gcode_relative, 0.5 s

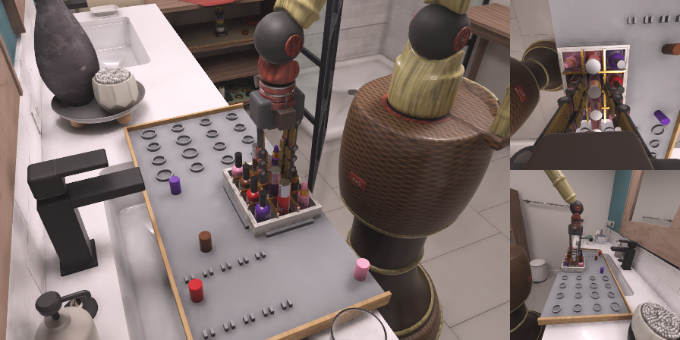R 497 37 114, 0 0 -100, 99 -15 0, 35. Base. Camera 874 585 648, -40 -67 -63, -86 52 0

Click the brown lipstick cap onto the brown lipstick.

G91 G1 X12.5 Y2.6 Z69.5 A-0.1 B-0.2 C-4.3 S38.1
